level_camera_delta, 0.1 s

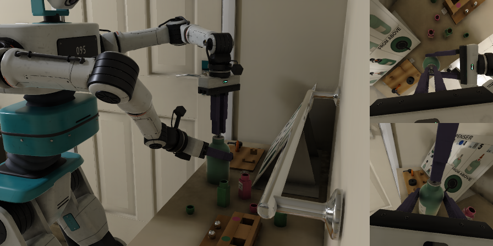R 103 410 1081, 72 42 56, 62 0 -79, 73. L 101 332 1077, 0 100 0, -79 0 -61, 15. Base. Camera 503, 0 28 96, 100 1 0

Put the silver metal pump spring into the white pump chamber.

R500501500500500500490 L500505500500500500511 B500500500
